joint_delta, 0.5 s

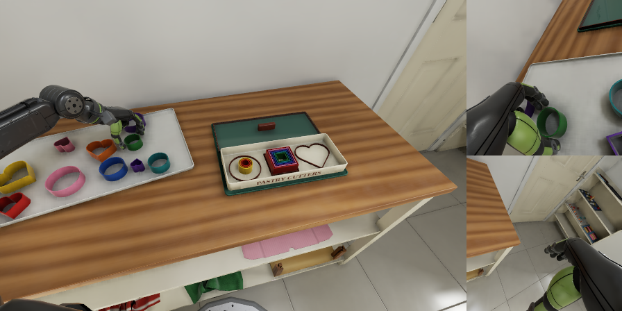R joints 80 104 -48 121 -98 91 -134, 329 -483 271, 1 0 -100, 87 -49 1, 96, tips 15 -12 123, 21 106 124, 4 106 125, -13 107 122, -28 104 102. L joints 62 71 -66 86 82 -49 -1, 536 422 38, 0 0 -100, -97 25 0, 59, tips 15 -9 124, 24 -83 126, 7 -84 125, -10 -41 65, -22 -39 60. Torso joints 349. Base. Head 10 48. Camera 98 14 515, 66 11 -75, 17 -98 0

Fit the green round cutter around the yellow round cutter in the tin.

L493497498496498508498472t501491500i500511500m500510500r500500500l500500500 B500500500
